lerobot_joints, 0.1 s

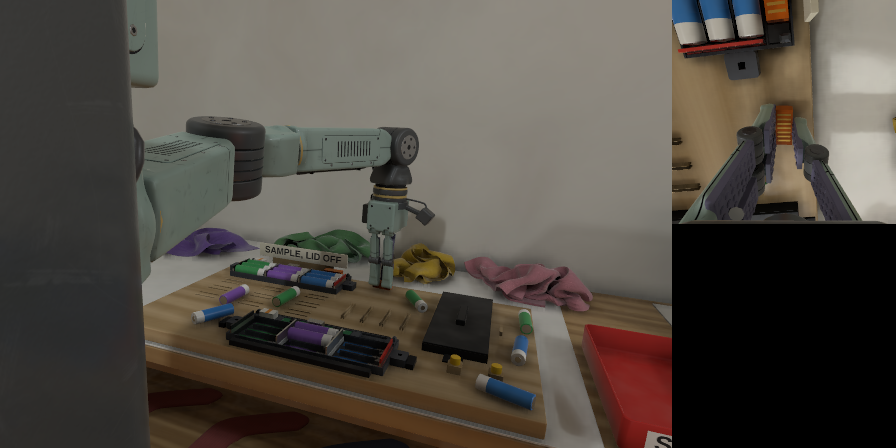R joints -16 97 94 48 82 92 70, 902 -96 48, 0 0 -100, 98 -20 0, 14. Torso joints 618. Base. Camera 66 -214 316, 95 25 -20, 26 -96 5
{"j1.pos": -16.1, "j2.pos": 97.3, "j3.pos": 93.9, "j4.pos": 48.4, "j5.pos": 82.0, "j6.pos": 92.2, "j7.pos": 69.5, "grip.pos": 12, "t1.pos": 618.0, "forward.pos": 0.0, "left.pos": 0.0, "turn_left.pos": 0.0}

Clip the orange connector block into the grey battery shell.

{"j1.pos": -18.0, "j2.pos": 99.2, "j3.pos": 92.9, "j4.pos": 52.4, "j5.pos": 80.9, "j6.pos": 93.6, "j7.pos": 66.8, "grip.pos": 6, "t1.pos": 618.1, "forward.pos": 0.1, "left.pos": 0.0, "turn_left.pos": 0.0}
